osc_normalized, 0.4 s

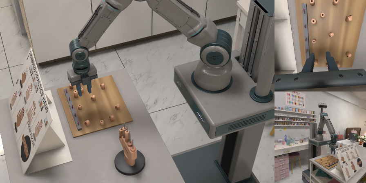R 543 -190 123, 0 0 -100, -100 -9 0, 31. Base. Camera 796 1143 1470, -24 -66 -71, -93 35 -1

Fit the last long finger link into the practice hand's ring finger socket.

[0.107, -0.442, -0.240, 0.000, 0.000, 0.000, 0.44, 0.000, 0.000, 0.000]
